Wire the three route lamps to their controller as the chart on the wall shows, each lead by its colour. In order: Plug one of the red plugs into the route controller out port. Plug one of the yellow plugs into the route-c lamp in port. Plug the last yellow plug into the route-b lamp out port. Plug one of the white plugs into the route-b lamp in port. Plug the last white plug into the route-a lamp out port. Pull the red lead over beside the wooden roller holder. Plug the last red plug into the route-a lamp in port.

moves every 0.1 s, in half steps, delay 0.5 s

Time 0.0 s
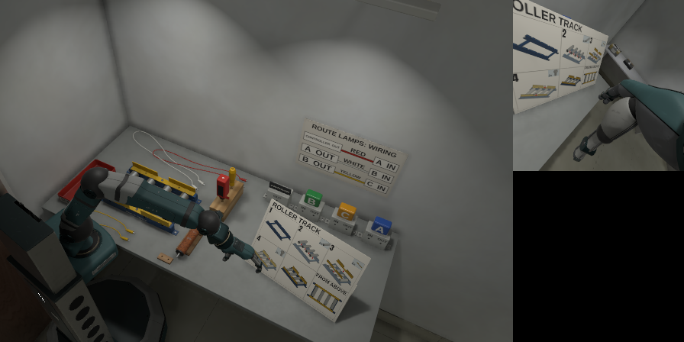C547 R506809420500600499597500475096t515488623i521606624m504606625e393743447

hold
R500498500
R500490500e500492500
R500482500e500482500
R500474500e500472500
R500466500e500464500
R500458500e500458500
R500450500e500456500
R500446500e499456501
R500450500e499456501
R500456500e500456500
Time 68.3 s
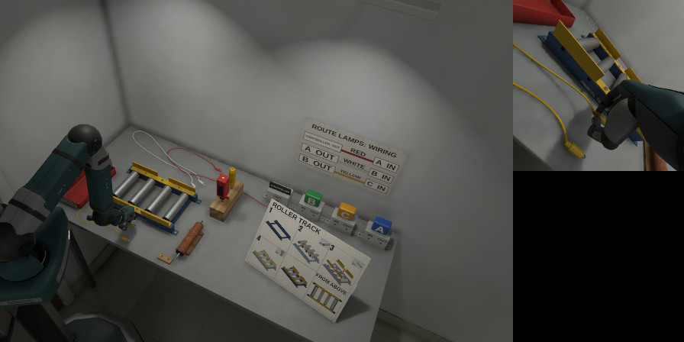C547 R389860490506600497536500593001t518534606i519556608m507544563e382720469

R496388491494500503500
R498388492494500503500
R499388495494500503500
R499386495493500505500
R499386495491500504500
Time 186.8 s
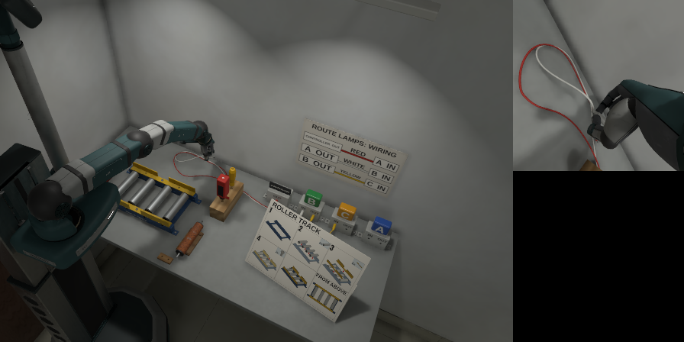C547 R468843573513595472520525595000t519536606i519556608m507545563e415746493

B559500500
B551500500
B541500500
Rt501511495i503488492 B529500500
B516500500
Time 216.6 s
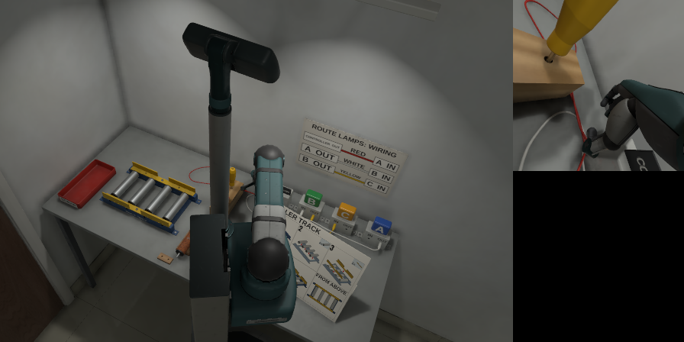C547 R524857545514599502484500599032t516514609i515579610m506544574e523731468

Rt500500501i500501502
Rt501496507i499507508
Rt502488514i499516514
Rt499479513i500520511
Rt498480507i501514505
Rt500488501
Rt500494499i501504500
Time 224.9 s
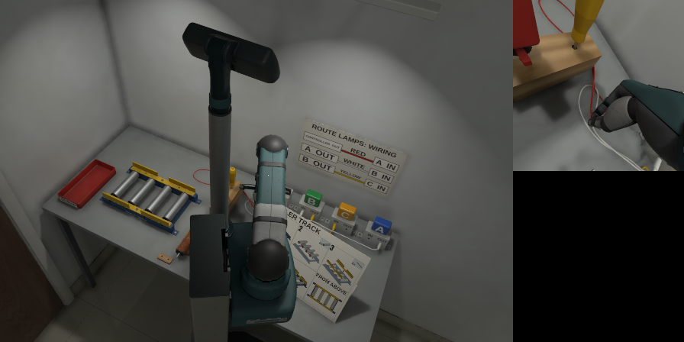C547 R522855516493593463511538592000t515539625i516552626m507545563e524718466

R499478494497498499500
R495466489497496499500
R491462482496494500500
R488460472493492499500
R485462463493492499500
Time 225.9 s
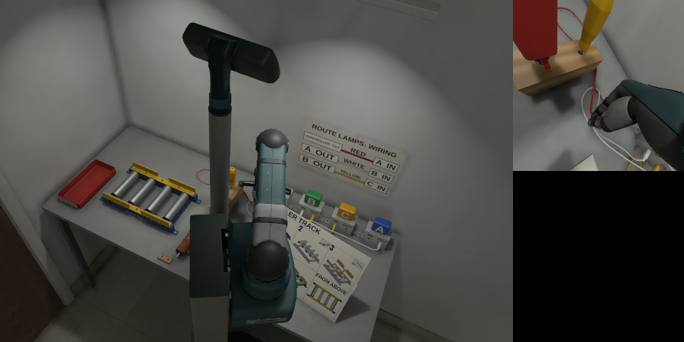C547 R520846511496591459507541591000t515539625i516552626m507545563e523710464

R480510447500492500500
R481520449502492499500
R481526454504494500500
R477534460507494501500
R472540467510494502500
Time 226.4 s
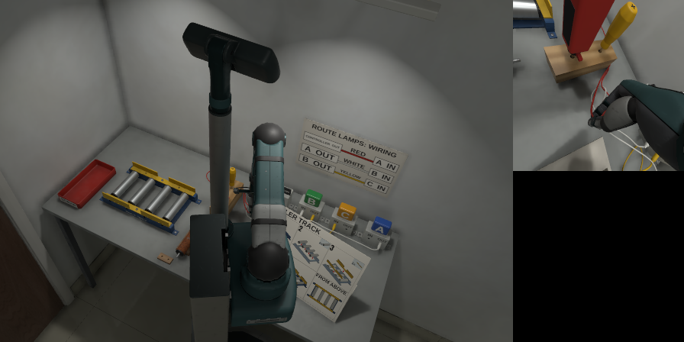C547 R515843498500590457500543590000t515539625i516552626m507545563e520702461

R467540474514494502500
R462540479517492502500
R460538483518492504500
R456536484518492504500
R452532486519492506500
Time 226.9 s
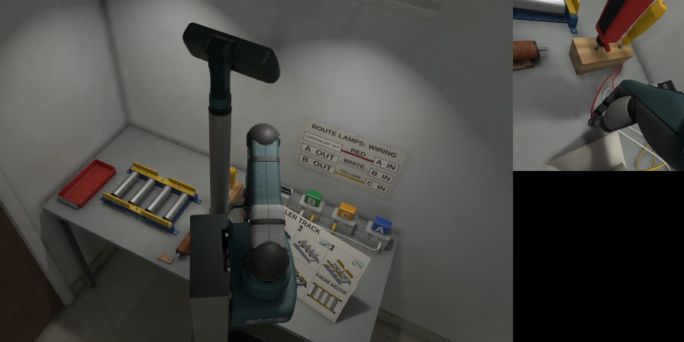C547 R510849486502592460494540592000t515539625i516552626m507545563e516703461

R451528487519490506500
R446522487520490508500
R443518486520490508500
R449514488518492509500
R454510490514492509500
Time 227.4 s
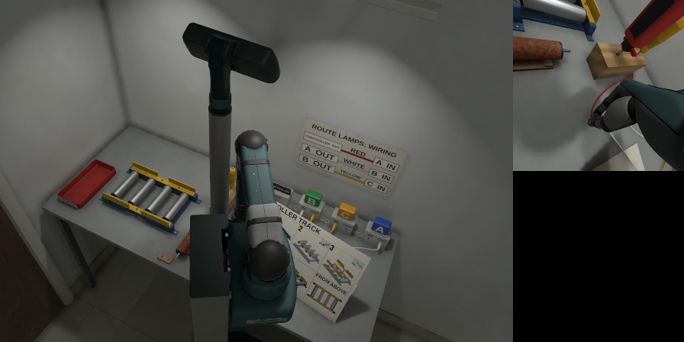C547 R500860482502597475486525596000t515539625i516552626m507545563e508712464

R465504493510494506500
R477502494506496503500
hold
R495500498501500502500
hold
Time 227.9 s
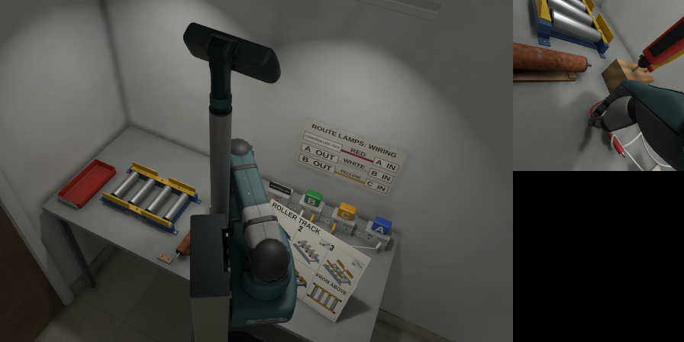C547 R487865479497600491477508597000t515539625i516552626m507545563e498722464

hold
hold
hold
hold
hold
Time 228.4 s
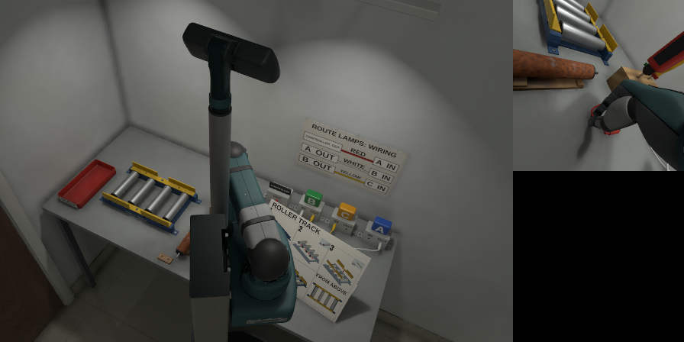C547 R483865479495600495475504597000t515539625i516552626m507545563e493724463

hold
hold
hold
R498500501498502501500
R494500501496506505500
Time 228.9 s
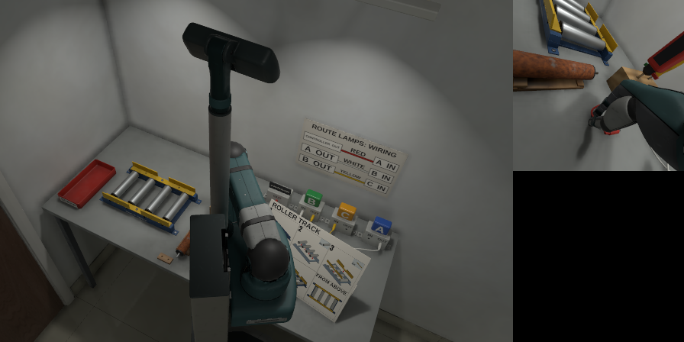C547 R483865479495600495475504597000t515539625i516552626m507545563e493724463

R488500504492512506500
R485500506488516508500
R483500506488518508500
R485500506488516508500
R488500504492512506500
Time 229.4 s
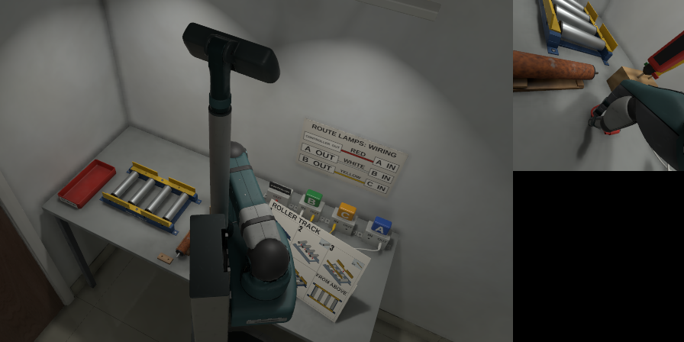C547 R483865479494600494476504597000t515539625i516552626m507545563e493724463

R490500503493508504500t501511496i502489496
R496500500496504502500t501507498i501493498m500500503
Rt501498499i500503499m500499506
Rt500493500i498512501m500497509
R500500500t500492500i499511500m500499508
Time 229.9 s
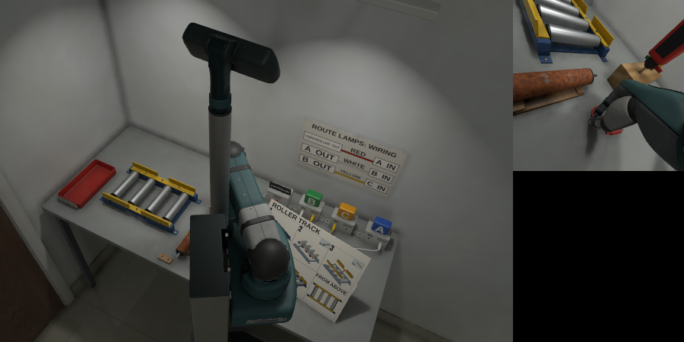C547 R478865480486598486489513599000t515539625i516552626m507545563e492723462

Ri499510500m500500503
Ri499508499m500501502
hold
R500500500i499505500
R504490500502498499500
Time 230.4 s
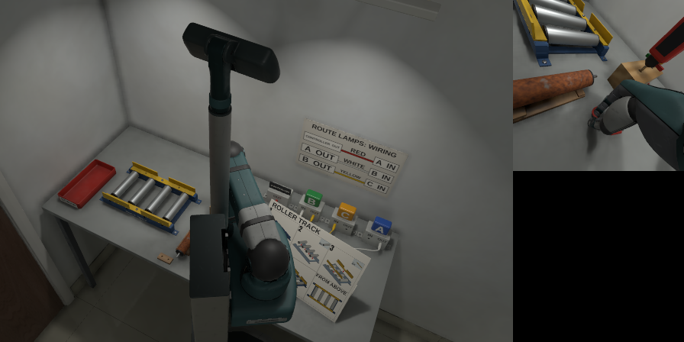C547 R478865480484597484492514599000t515536624i516556625m507543571e491722462

R511478503503496496500i499502501
R526472507509488491500i500498501
R539470509513482486500i500496501
R551474512516478483500
R557478514519476479500
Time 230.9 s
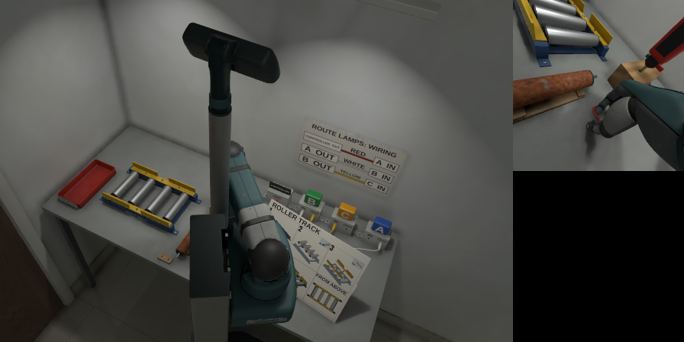C547 R478865480484598484491514599008t515531625i515565624m507544574e491722462

R557484514517480480500
R554488513514486484500
R543494509510492488500
R532496506505496493500
R517498502
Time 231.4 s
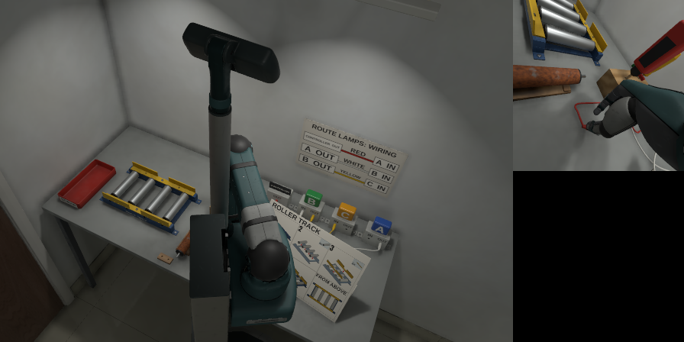C547 R487858483497600494478506597008t515531625i515563626m507543574e497716462

hold
R503500501500500500500
hold
hold
Rt500496501i500506501
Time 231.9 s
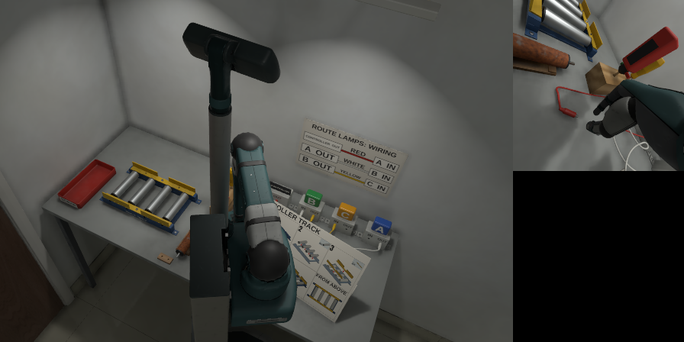C547 R498856486508600503470500595007t515531625i515563626m507543574e505715464

Rt500483502i499520502
Rt500468501i499533500
Rt500464498i500533497
Rt500474496i501522496
hold
hold
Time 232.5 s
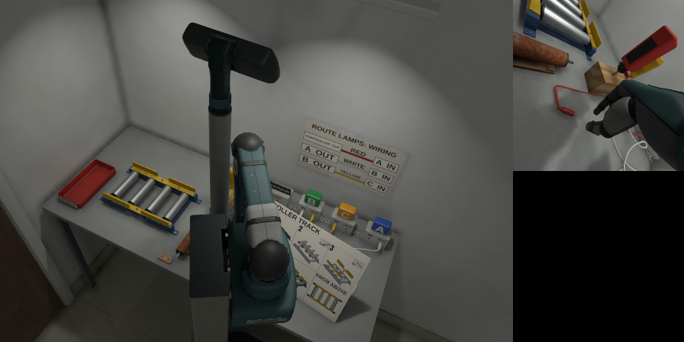C547 R499856486509600503470500595012t515528625i515566627m507544574e506715464

hold
R499502498t500504501i500495501
R496504497t500511501i500488501
R494508496t500514500i500487500
R491510496500498500500t500512497i500488493
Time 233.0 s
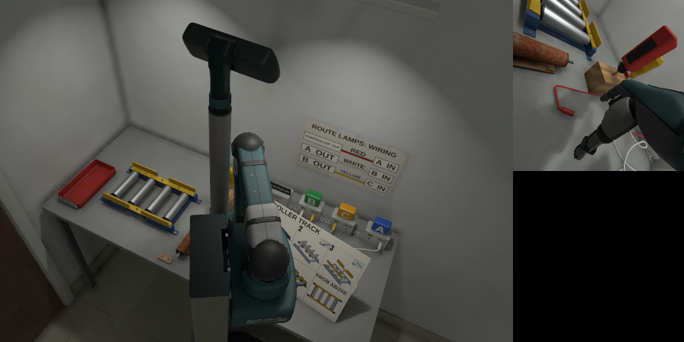C547 R499856486509600503470500595071t515489623i515605624m507544574e506715464

R490512494498498501500t500510492i500487484
R492514493t501512484i501488484
R493514495t501510486i501490490
R494512496t501511490i502490497
R495508498t501511496i502489499
R497506499500500500500t501510499i501495500
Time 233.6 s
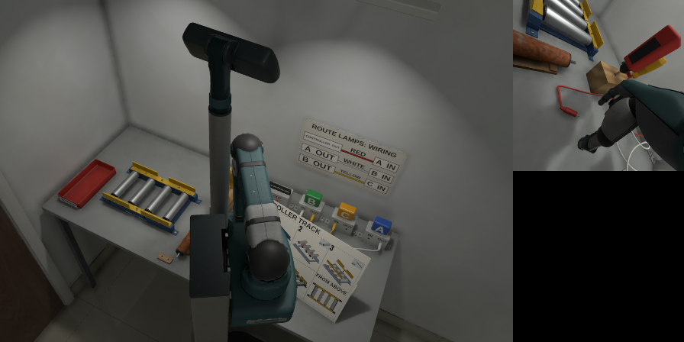C547 R498857485508600503469500595048t515503624i515589623m507544574e505717464

Ri500498500
Rt500497500i500499500
Rt500497500i500498500
R499500498t500501500
Rt500504500
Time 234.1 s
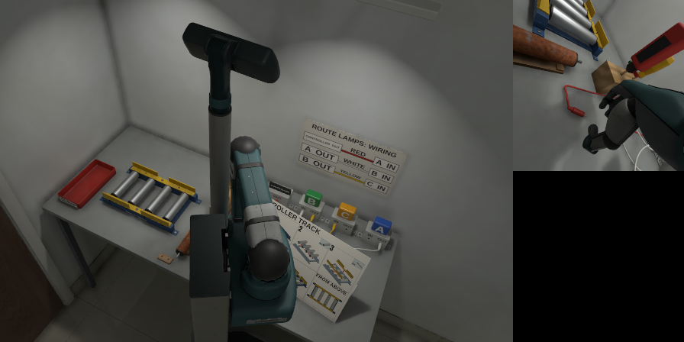C547 R496861484507600502468500595021t517521607i517569608m507544574e503720465

Rt500505499
Rt500501499i500498499
R494502496500498500500i500499500
R486506494500494500500t500502499i500497499m500500499
R479510490502492499500t500502501i500501501m500500501
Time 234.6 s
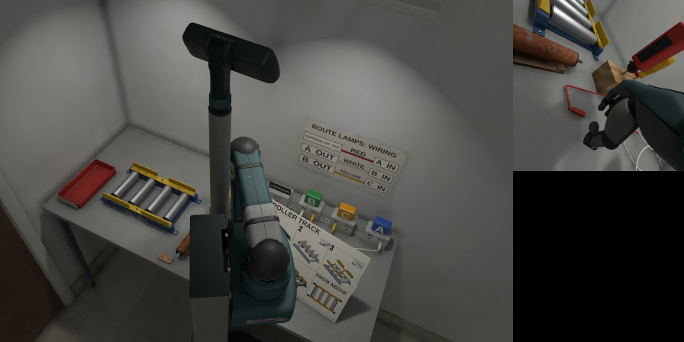C547 R496861484507600502468500595016t517524607i518566608m507544574e503720465

R477514490502492499500t500501500i500499500m499500500
R476520488500492500500i500501501m500500501
R475522490500492500500i500501500
R483524493
R494524497
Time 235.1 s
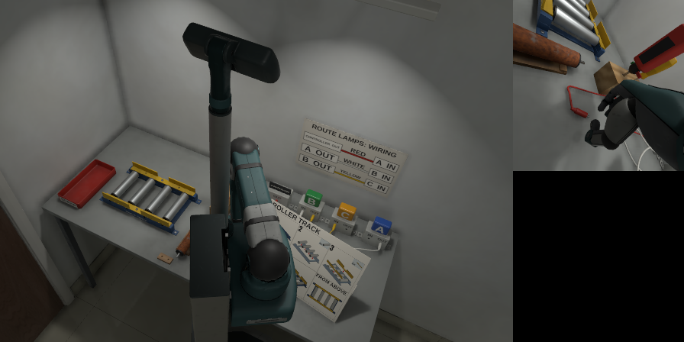C547 R494862483508600502467500594011t517528606i518564607m507543574e502721465

R499520498
R500514500
hold
R500502500
hold
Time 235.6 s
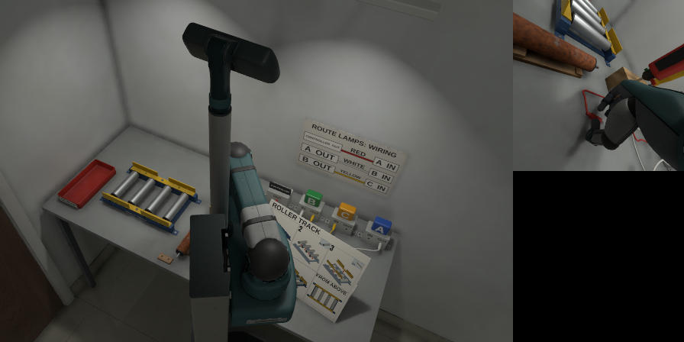C547 R489867481508600503460500592011t517529606i518565608m507543574e497726464

hold
hold
hold
Rt500504501i500495501
Ri500495500
Ri500495500
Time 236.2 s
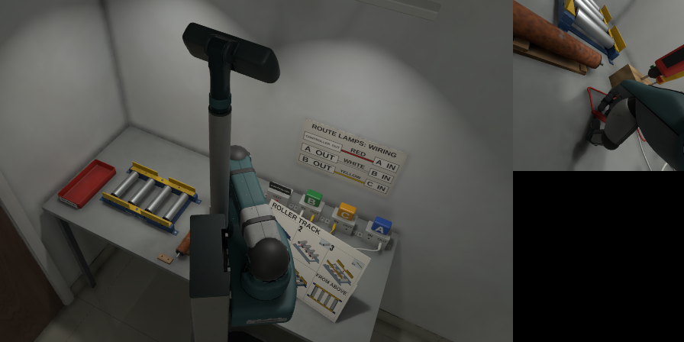C547 R489870481508600503460500592011t517529606i518565607m507543574e496730465

Rt501502500i501495500
Rt501502499i501495500
Rt500502499i500495500
Rt500499499i500499499
Rt500502498i500498498m500500498
Rt501504497i501497497m500500497
Rm500500497
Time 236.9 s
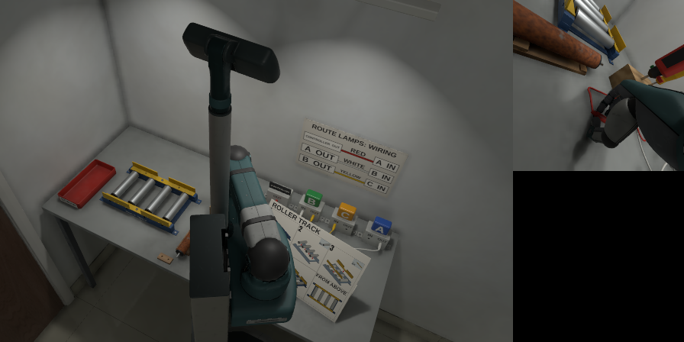C547 R489870481508600503460500592003t518533607i518558608m507543574e496730465

R500500500t500505499i501495498m500500497
Rm500500497
R500502500m500500497
Ri501494498m500500497
Rm500500497
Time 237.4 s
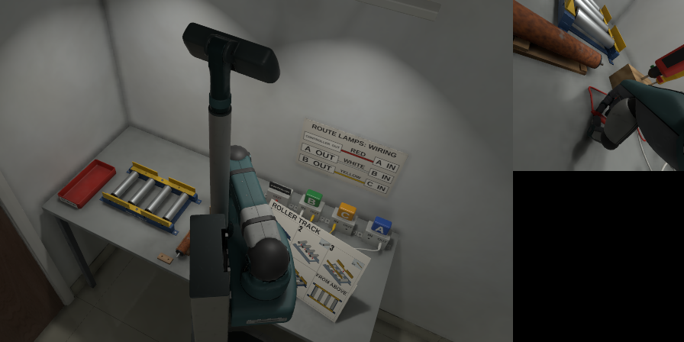C547 R489870481508600503460500592001t518534605i519557607m507544572e496730465

R502500499
Rt500505498m500500497
hold
hold
R500492500m500501498
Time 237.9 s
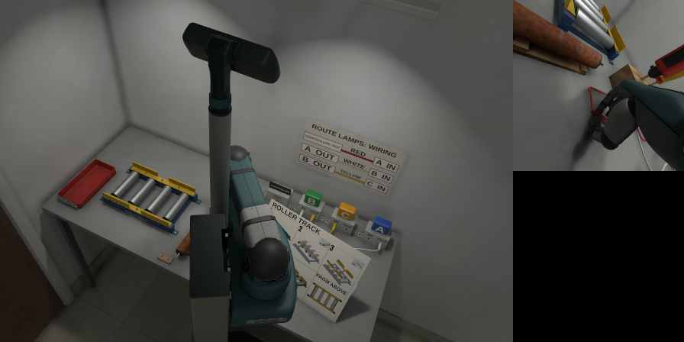C547 R489870481508600504460500592001t518534606i519556607m507544567e496730465

R500482500
R500468500
R500460500
R500462500
R499470498
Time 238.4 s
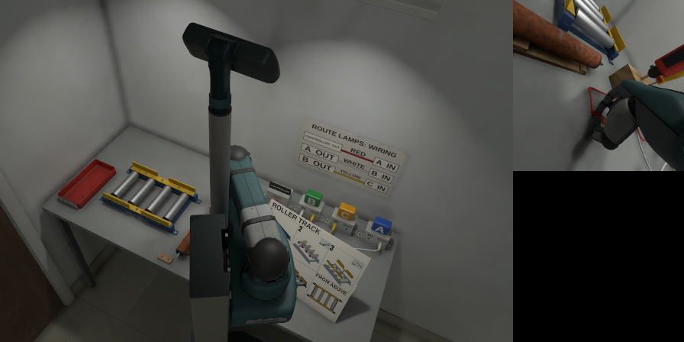C547 R489870481508600503461500592001t518534606i519556608m507544564e496730465

R500484500
R500494500
hold
hold
R515492512495500496500t500506497i501493496m500500501
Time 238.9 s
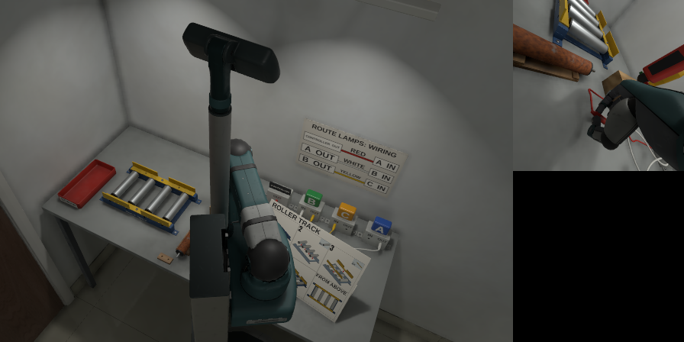C547 R489862481508600504460500592001t518534606i519556608m507545562e497722464

R533480526488502490500t501510495i502490493
R554468540481502485500t501512494i502488492
R570460549476502483500t501513494i502487492
R583456556473500482500m500500499
R589458560471498483500
R595462557468496485500
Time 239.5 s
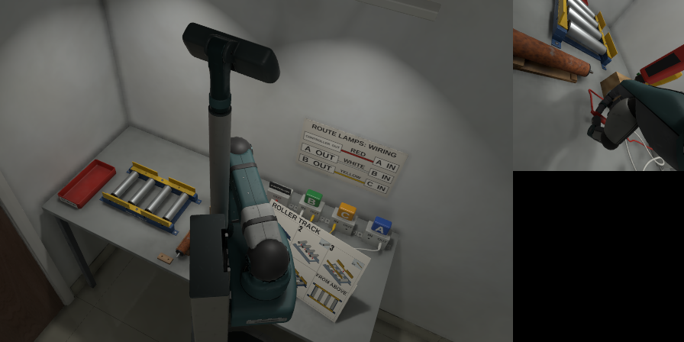C547 R490860482509600502461501592001t518534606i519556608m507545563e498719463

R600464554467494488500
R604470550470490491500
R610476542471488492500
R611482533472484494500
R614486525474482498500
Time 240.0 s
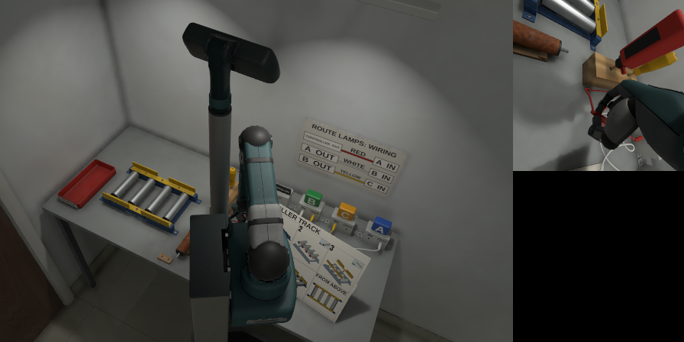C547 R508850494523596482463526589000t517536606i519556608m507545563e512705462

R614492511479478499500
R614494499485476501500
R613498487489476501500
R610500477494476501500
R610504468498474501500t502511495i502487491
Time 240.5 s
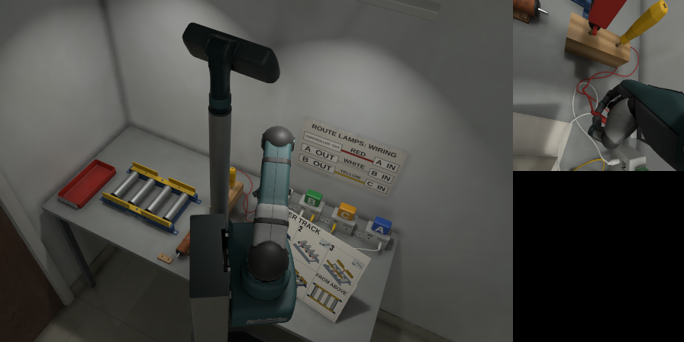C547 R535842505533585459458552574000t517536606i519556608m507545562e529706462

R607506463502474499500
R604508458504476498500
R602510454504476498500
R602512454505478497500
R601516452504478495500
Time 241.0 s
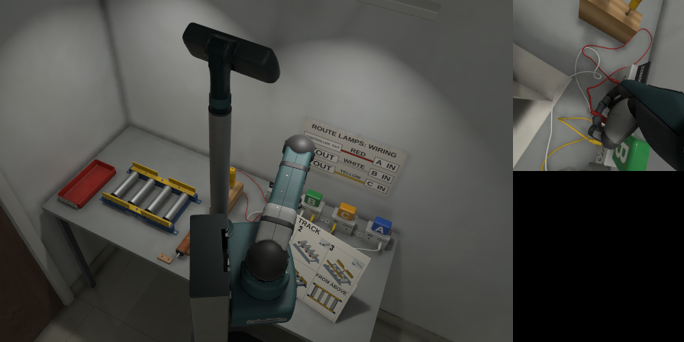C547 R566841504542580456444561556000t517536606i519556608m507545562e546712461

R600518450504480495500
R599520451504482495500
R593522454503488496500
R584522457503494496500
R564520467
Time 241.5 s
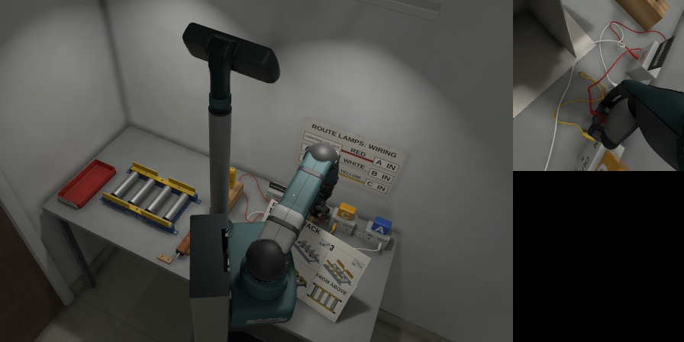C547 R594844493551580469433560544000t518535606i519556608m507545562e562713454

R542516476501502497500
R520510487
hold
hold
hold
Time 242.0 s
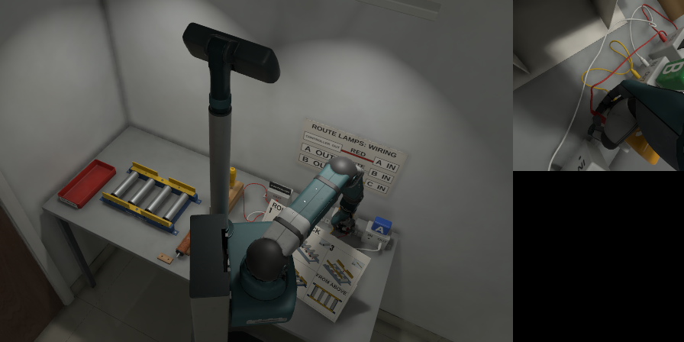C547 R619849481558579478430561537000t518535606i519556608m507545562e576719446

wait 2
R509502495500502500500
R519504493
R530508489502504499500
R538512487503504496500
R542518485503504496500
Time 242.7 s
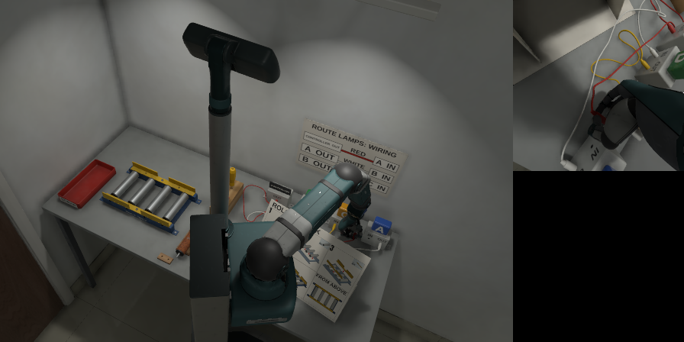C547 R625852478558578478431562538000t518535606i519556608m507545562e579722444

R541524483503504496500
R535526489
R528526492501502497500
R517522498t502511496i503486490
R511514503
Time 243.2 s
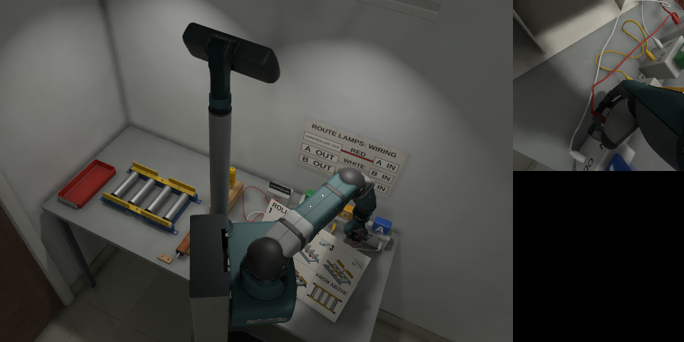C547 R632854476558578477433562541000t518535606i519556608m507545562e582725442

R505508506
R505502509
R505500509
R505500509
R504500507
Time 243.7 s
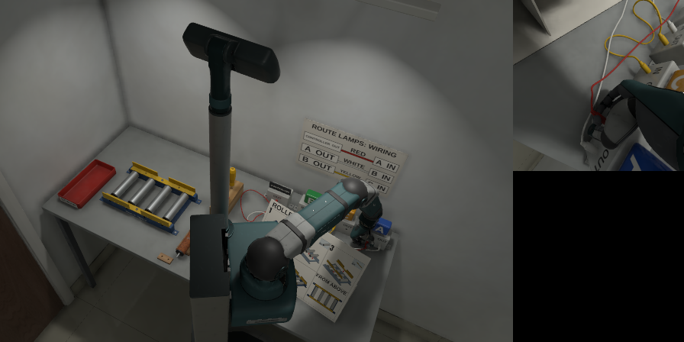C547 R639860474559577477435563543000t518535606i519555608m507545562e585733439

R504500507500498500500
R504498507
R502498508
R505500509
R505500509
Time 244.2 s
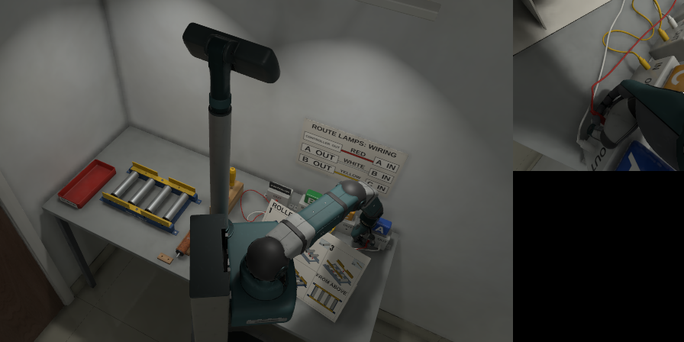C547 R640861476559577477435563543000t519535607i519555608m507545562e585736440

R505498509
hold
hold
hold
R504496503
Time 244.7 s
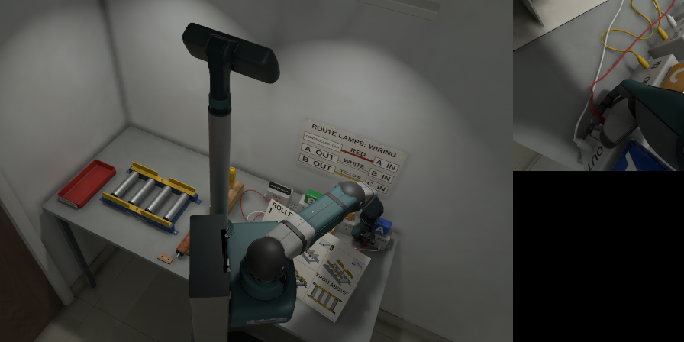C547 R641861477559577477434563542000t520535607i519555608m507545562e585738440

R502496499t498511495
R500498496
R499500494
hold
hold
